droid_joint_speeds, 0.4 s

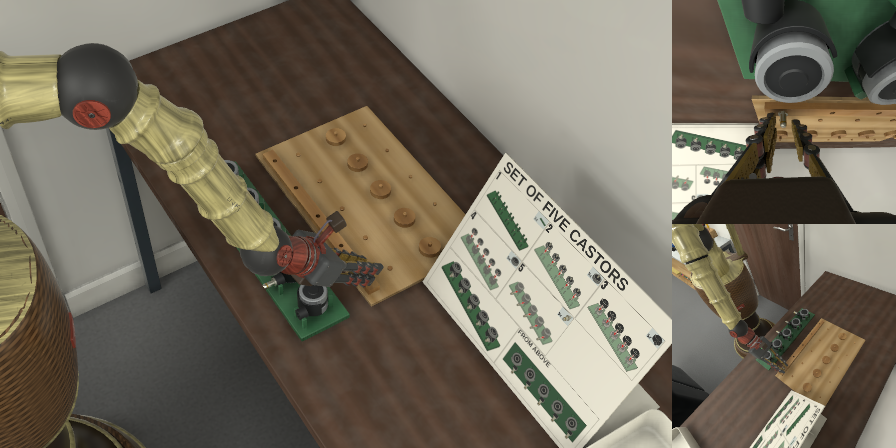R joints 8 22 59 75 -52 -27 -154, 723 5 54, 65 27 -71, -39 92 -1, 25. Torso joints 266. Base. Camera 432 -1048 1491, 14 62 -77, 97 -23 -1

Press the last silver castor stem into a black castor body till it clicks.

[0.00, 0.01, 0.00, 0.00, 0.00, 0.00, 0.00, 1.00, 0.000, 0.000, 0.000, 0.000]
